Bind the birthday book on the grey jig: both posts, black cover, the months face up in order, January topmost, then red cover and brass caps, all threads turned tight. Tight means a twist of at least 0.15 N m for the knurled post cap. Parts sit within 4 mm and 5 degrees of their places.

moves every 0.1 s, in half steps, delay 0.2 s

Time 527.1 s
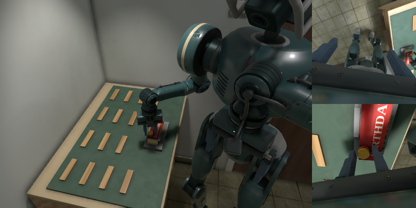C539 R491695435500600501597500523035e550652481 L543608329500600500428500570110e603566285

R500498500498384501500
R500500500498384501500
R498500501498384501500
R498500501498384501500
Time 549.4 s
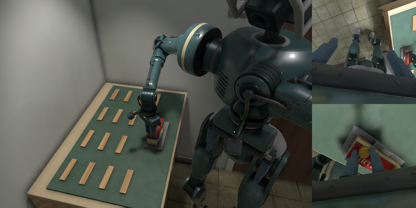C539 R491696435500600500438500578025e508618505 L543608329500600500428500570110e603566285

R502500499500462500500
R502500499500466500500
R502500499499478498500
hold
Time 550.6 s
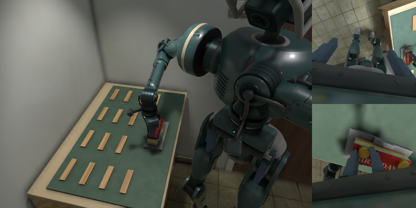C539 R491695435500600501471499596025e513622505 L543608329500600500428500570110e603566285

R504504501499598498500
R504506499499598498500e566550471
R504506499501596497500
R504506499501596497500
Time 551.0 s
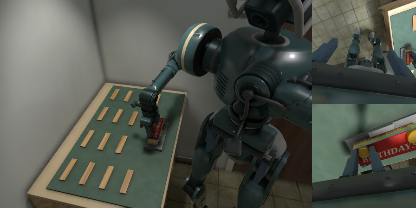C539 R491695435500600500540500591025e527634501 L543608329500600500428500569110e603566285

R504506499499596498500
R504506499499596498500
R504506499501598497500e556544440
R504506499501598497500
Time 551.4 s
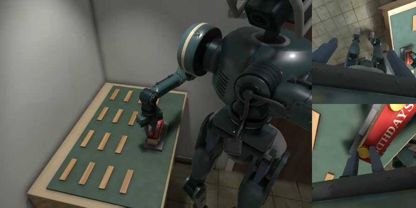C539 R491695435500600500590500544025e540645492 L543608329500600500428500570110e603566285

R504506499501592497500
R504506499499572498500
R500500500500472500500e484488522
hold
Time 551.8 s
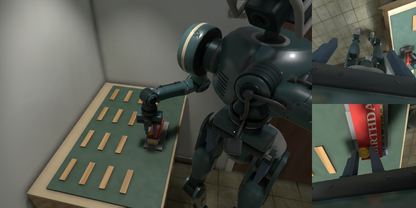C539 R491695435500600501598501479025e551653479 L543608329500600500428500570110e603566285

hold
hold
hold
R500500500500508500500
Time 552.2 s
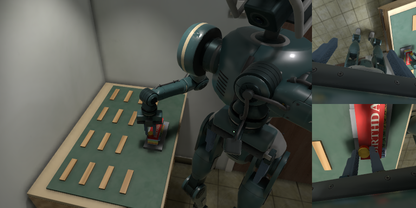C539 R491695435499600501600501498024e549652482 L543608329500600500428500569110e603566285

R500500500500516500500
R500500500500514500500
hold
hold
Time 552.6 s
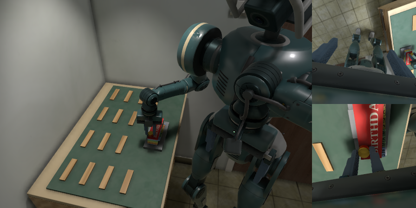C539 R491695435499600500600501492025e550652481 L543608329500600500428500569110e603566285

R500500500500502500526
R500498500500500500500
R500486500
R497472499
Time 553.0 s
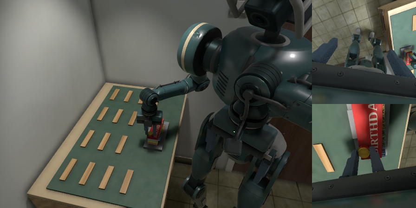C539 R491695435499600500600501491030e551652480 L543608329500600500428500570110e603566285

R486450490500500500500
R474434479e430512499
R455438463e390506506
R446456453e367492512
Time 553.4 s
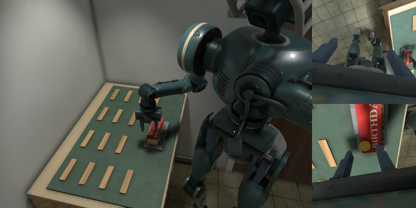C539 R489687434499600500600501491050e548654480 L543608329500600500428500570110e603566285

R453472461499500498500e391484510
R471482476e432484507
R487492488e471492502
hold
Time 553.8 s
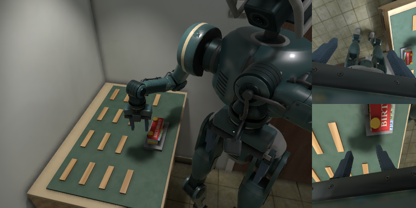C539 R479678426500600501600501491050e523653481 L543608329500600500428500570110e603566285

hold
hold
hold
hold
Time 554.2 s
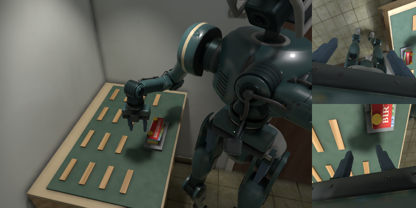C539 R479678425500600501600500491050e519652481 L543608329500600500428500570110e603566285

hold
hold
hold
hold
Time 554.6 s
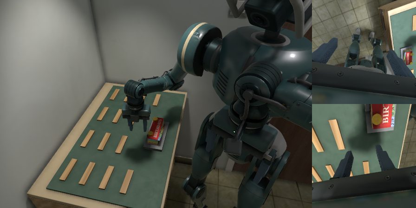C539 R479678425500600501600500491050e520652482 L543608329500600500428500570110e603566285

hold
hold
hold
hold
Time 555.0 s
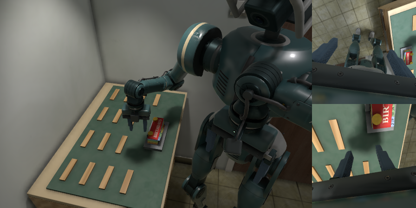C539 R479678425500600501600500491050e520652481 L543608329500600500428500570110e603566285

done
